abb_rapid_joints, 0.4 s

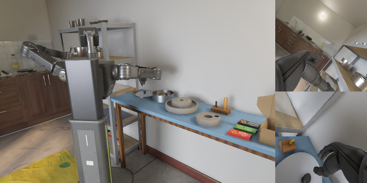R joints 75 44 -80 92 37 -73 62, 643 -252 106, 9 -15 -98, 97 -20 12, 28, tips 13 19 105, 20 60 105, 5 60 105, -8 34 56, -18 33 50. L joints 13 124 -3 141 -149 75 10, 474 382 423, 99 -4 -15, -5 -100 -6, 81, tips 13 10 103, 18 -89 104, 3 -89 105, -11 -90 102, -24 -88 86. Torso joints 674. Base. Camera -1120 -517 556, 94 17 -28, 16 -99 -5
T_ROB_R: MoveAbsJ [75.2,44.4,-79.9,91.5,37.2,-73.5,61.8], vmax, fine, tool0;
T_ROB_R: g_MoveTo 28.2;
T_ROB_R: Set_thumb [12.7,18.8,104.5];
T_ROB_R: Set_index [19.9,59.5,105.4];
T_ROB_R: Set_middle [5.4,59.6,105.2];
T_ROB_R: Set_ring [-8.1,33.8,55.7];
T_ROB_R: Set_little [-17.8,32.8,49.9];
T_ROB_L: MoveAbsJ [13.4,124.1,-3.3,141.2,-149.1,74.9,9.6], vmax, fine, tool0;
T_ROB_L: g_MoveTo 80.6;
T_ROB_L: Set_thumb [12.6,10.3,103.3];
T_ROB_L: Set_index [17.8,-89.0,104.3];
T_ROB_L: Set_middle [3.3,-89.5,105.3];
T_ROB_L: Set_ring [-10.6,-90.1,102.1];
T_ROB_L: Set_little [-23.6,-87.9,85.7];
Set_torso [673.7];
Set_base [0.0,0.0,0.0];

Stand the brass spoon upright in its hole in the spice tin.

T_ROB_R: MoveAbsJ [77.9,24.2,-82.4,72.4,35.1,-76.2,61.4], vmax, fine, tool0;
T_ROB_R: g_MoveTo 28.4;
T_ROB_R: Set_thumb [12.8,18.9,104.5];
T_ROB_R: Set_middle [5.4,60.2,105.0];
T_ROB_R: Set_ring [-8.1,33.9,55.4];
T_ROB_R: Set_little [-17.4,33.1,49.1];
T_ROB_L: MoveAbsJ [13.5,124.1,-3.3,141.2,-149.1,74.9,9.6], vmax, fine, tool0;
Set_base [-0.1,0.0,0.0];
